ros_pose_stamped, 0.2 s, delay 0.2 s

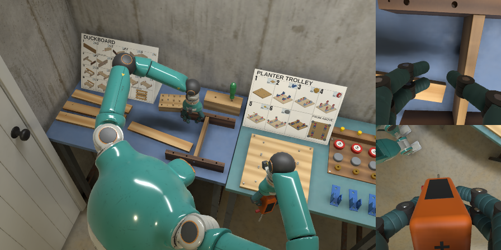R 267 -301 369, -2 0 -100, 89 -46 -2, 35, tips 0 -25 144, 12 27 146, -12 28 146. L 457 250 109, 2 0 -100, 51 -86 1, 20, tips 0 19 146, 12 -19 147, -12 -18 147. Base. Camera -256 -487 1483, 40 43 -81, 73 -69 -1
right_pose: {position: {x: 0.2673, y: -0.3006, z: 0.3689}, orientation: {x: -0.854, y: -0.520, z: 0.011, w: 0.004}}
right_gripper: {position: 0.0350}
right_thumb: {thumb_x: 0.0000, thumb_y: -0.0247, thumb_z: 0.1439}
right_index: {index_x: 0.0115, index_y: 0.0273, index_z: 0.1462}
right_middle: {middle_x: -0.0115, middle_y: 0.0276, middle_z: 0.1460}
left_pose: {position: {x: 0.4573, y: 0.2505, z: 0.1090}, orientation: {x: 0.964, y: 0.266, z: 0.007, w: 0.003}}
left_gripper: {position: 0.0205}
left_thumb: {thumb_x: 0.0000, thumb_y: 0.0190, thumb_z: 0.1458}
left_index: {index_x: 0.0115, index_y: -0.0191, index_z: 0.1469}
left_middle: {middle_x: -0.0115, middle_y: -0.0180, middle_z: 0.1470}
base: {forward: 0.0000, left: 0.0000, turn_left: 0.000}

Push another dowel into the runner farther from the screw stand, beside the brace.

right_pose: {position: {x: 0.2673, y: -0.3005, z: 0.3702}, orientation: {x: -0.854, y: -0.520, z: 0.011, w: 0.004}}
right_gripper: {position: 0.0202}
right_thumb: {thumb_x: 0.0000, thumb_y: 0.0094, thumb_z: 0.1269}
right_index: {index_x: 0.0115, index_y: -0.0032, index_z: 0.1342}
right_middle: {middle_x: -0.0115, middle_y: -0.0042, middle_z: 0.1340}
left_pose: {position: {x: 0.4738, y: 0.3547, z: 0.1095}, orientation: {x: 0.962, y: 0.271, z: 0.005, w: 0.003}}
left_gripper: {position: 0.0083}
left_thumb: {thumb_x: 0.0000, thumb_y: 0.0113, thumb_z: 0.1436}
left_index: {index_x: 0.0115, index_y: -0.0118, index_z: 0.1452}
left_middle: {middle_x: -0.0115, middle_y: -0.0116, middle_z: 0.1453}
